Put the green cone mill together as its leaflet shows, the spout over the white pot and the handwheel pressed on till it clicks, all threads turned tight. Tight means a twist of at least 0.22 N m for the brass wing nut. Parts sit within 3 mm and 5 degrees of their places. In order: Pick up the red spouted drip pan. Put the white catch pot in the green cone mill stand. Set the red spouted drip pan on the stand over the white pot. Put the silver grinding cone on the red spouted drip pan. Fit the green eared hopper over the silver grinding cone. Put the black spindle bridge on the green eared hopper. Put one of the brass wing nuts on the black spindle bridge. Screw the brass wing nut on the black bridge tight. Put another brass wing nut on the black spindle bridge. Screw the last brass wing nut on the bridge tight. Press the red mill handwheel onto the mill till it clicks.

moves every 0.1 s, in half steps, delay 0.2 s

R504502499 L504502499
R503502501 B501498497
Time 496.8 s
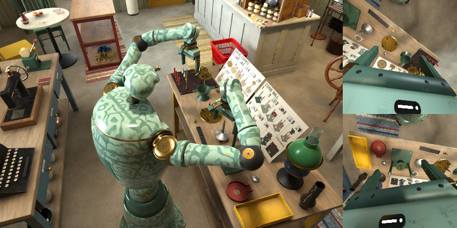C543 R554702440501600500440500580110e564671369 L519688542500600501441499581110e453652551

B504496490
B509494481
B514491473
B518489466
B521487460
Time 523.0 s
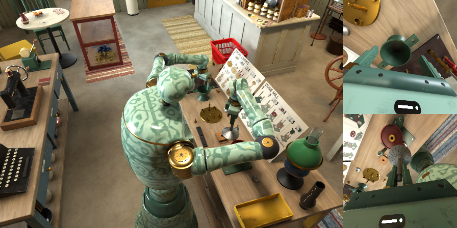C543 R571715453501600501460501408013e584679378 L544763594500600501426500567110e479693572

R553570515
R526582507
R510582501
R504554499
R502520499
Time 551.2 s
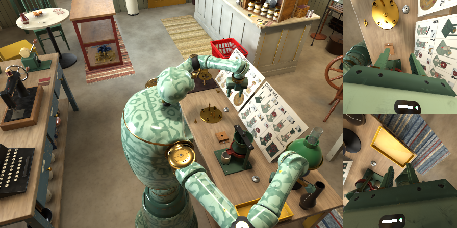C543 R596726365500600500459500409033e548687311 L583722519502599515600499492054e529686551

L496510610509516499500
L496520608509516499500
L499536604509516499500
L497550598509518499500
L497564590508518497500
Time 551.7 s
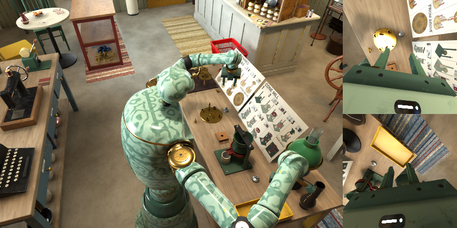C543 R596726365500600500459500409033e548687311 L581724548506598521597499477054e517692560

L497572583509516496500
L498580578509516496500e442564514
L500582574509516496500e446560509
L499584572508516495500e443552508
L499584572508516495500
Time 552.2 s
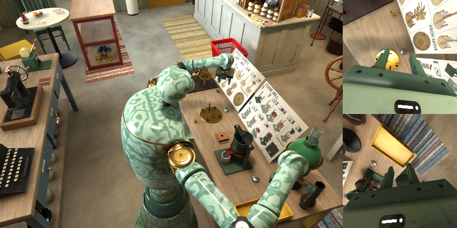C543 R596726365500600500459500409033e548687311 L579742574512596527592500461054e505710563

L498584573507516496500
L500584574507516496500
L499584572508516495500
L499582572508516495500
L499582572508516495500
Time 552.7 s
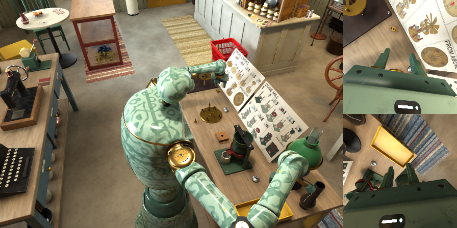C543 R596726365500600500459500409033e548687311 L578761592518594530586500449054e500717563

L499576565508516495500
L501550538
hold
L505504497
hold
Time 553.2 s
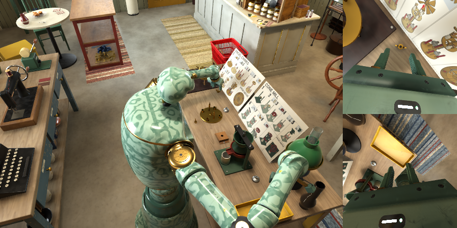C543 R596726365500600500459500409033e548687311 L578779609525591533579500439054e499722561

L506510498
L515538505500502500500
L521560510500504500500
L519558511
L513540508
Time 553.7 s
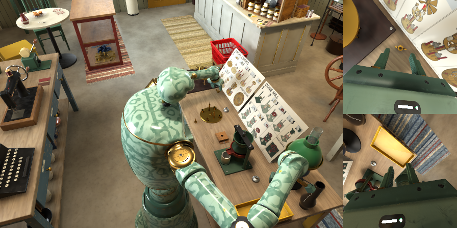C543 R596726365500600500459500409033e548687311 L579782610526591533579500438054e501723560

L507520503502500499500
hold
hold
hold
L502502496500500500460
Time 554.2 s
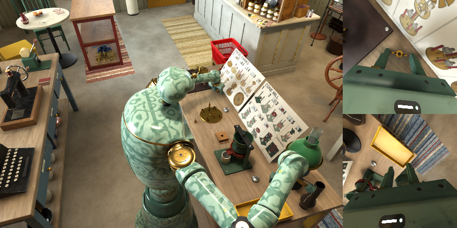C543 R596726365500600500459500409033e548687311 L581791612526591533578500437054e508725556

L502502496500500500460
L501502497500500500460
L502502499500500500490
L501496494500500500490
L496472483500500500490
L494444468
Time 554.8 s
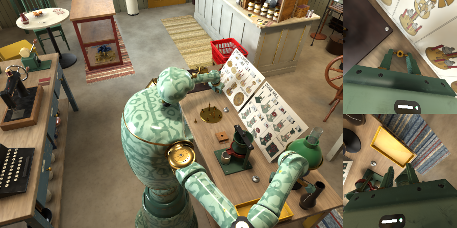C543 R596726365500600500459500409033e548687311 L581791612527591533578500437037e508725556

L496424450
L504416433
L508414425
L511414426
L511414426
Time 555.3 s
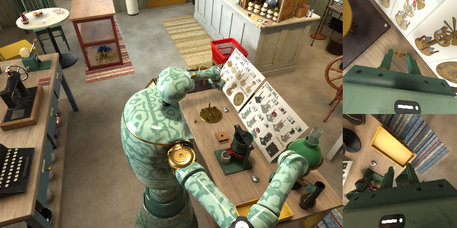C543 R596726365500600500459500409033e548687311 L580776603527590533578500437037e498722562

L509414427
L508414425
L510416424
L510416424
L511414426
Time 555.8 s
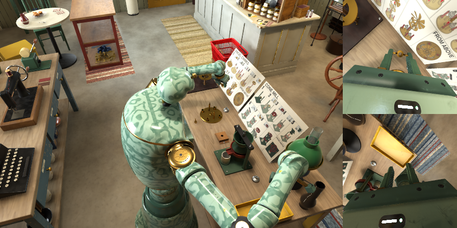C543 R596726365500600500459500409033e548687311 L581753584527590533578500437037e498716564

L511414426
L510414424
L509414422
L511418421
L512428413
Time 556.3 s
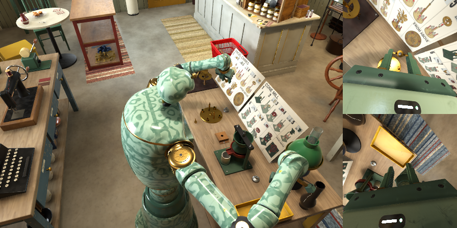C543 R596726365500600500459500409033e548687311 L583728563527590534578500437037e508705563

L511438404
L512454394e519430492
L513470389e522434486
L511486385e524454482
L513496384
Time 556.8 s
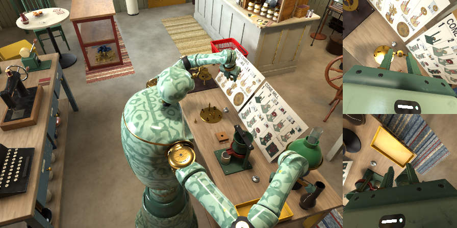C543 R596726365500600500459500409033e548687311 L584712543527590534578500437037e518690560

L514502386
L513502384
L511502385
L511502385
L514502386e534480449
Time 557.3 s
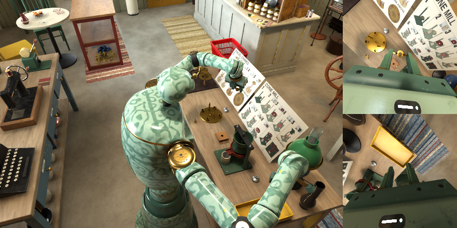C543 R596726365500600500459500409033e548687311 L586711513527590534578500437037e531678547

L514502386
L514502386
L511502385
L512506387e522488438
L513514389e521500434
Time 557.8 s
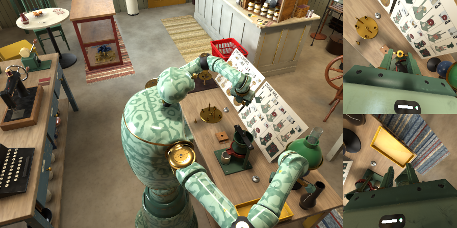C543 R596726365500600500459500409033e548687311 L588711481526590534578501437037e546670521

L514530390
L515544395
L514560405
L512574413
L511582419
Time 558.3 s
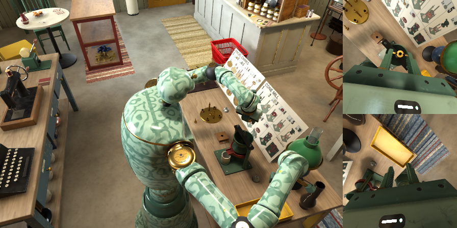C543 R596726365500600500459500409033e548687311 L590716455526590534578501438037e551673500

L512578427
L511550455e502534489
Le504514517
hold
L506504498
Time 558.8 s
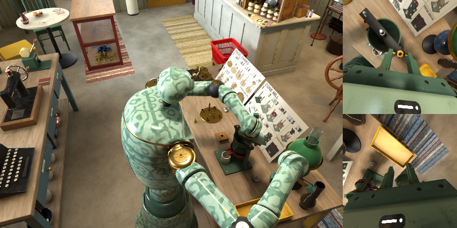C543 R596726365500600500459500409033e548687311 L591733437527590534578500437037e553686482

L507504496
R503504498 L507508496
L506512498502502499500
L507514500
L509514499501502502500
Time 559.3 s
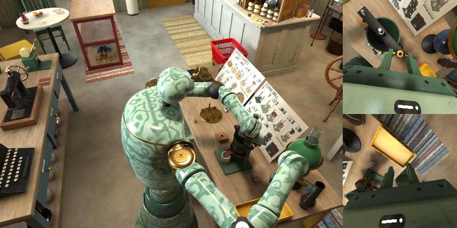C543 R596726365500600500459500409033e548687311 L591733437527590533578500437037e553687483

L508512497501502502500
L507512496
L505514497
L506514498
L508514497
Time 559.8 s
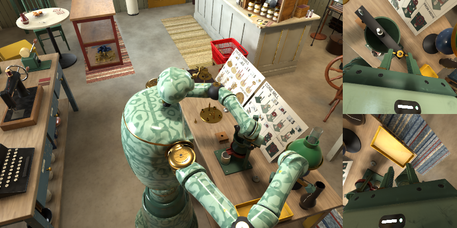C543 R596726365500600500459500409033e548687311 L591736437527590534577501436037e553689483

R503504498 L505504497
L506498498
hold
hold
hold
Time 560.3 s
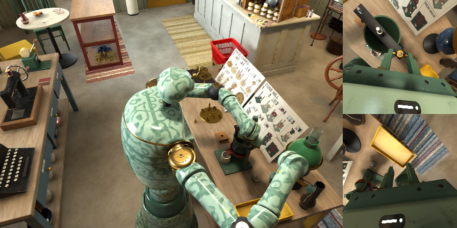C543 R596726365500600500459500409033e548687311 L591737437527590533577500436037e553689483

hold
L508502497
L509500496502498499500
hold
L508506495
L507512496
R503504498 L505504497
hold
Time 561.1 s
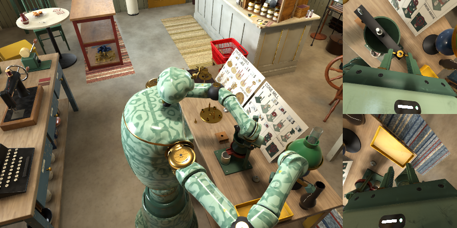C543 R596726365500600500459500409033e548687311 L592737437528590534577500436037e553689483

L507504496
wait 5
L507506496
hold
L507508496
hold
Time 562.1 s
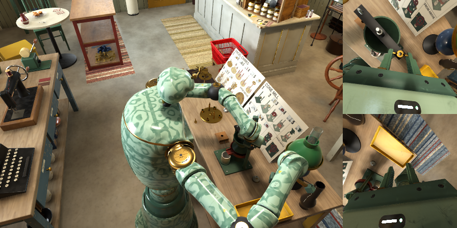C543 R596726365500600500459500409033e548687311 L592737437528590534577500436037e553689483

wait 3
L508508497
L509508496
L507508493
L506508494
hold
L505508497
L503506498
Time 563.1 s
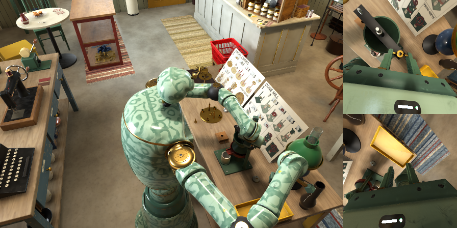C543 R596726365500600500459500409033e548687311 L592737437528590535577500436037e553689482

L502508499
L504506499
L508504497
L509506496
hold
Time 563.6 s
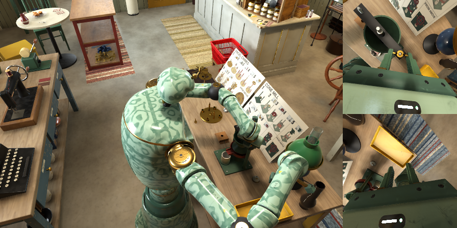C543 R596726364500600500459500409033e548687311 L591737437528590534577500436037e553689483

L508508497
L508508497
L508510497498500501500
L507508496
L507508496
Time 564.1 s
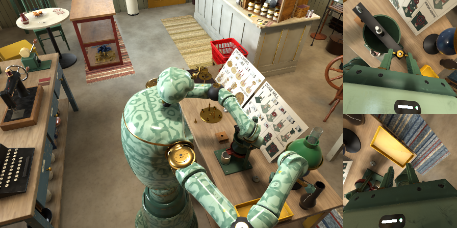C543 R596726364500600500459500409033e548687311 L591738437527590534577500436037e553690483

L507508496
L508508497
L507510496
hold
L507510496498500501500
hold
L507508496
hold
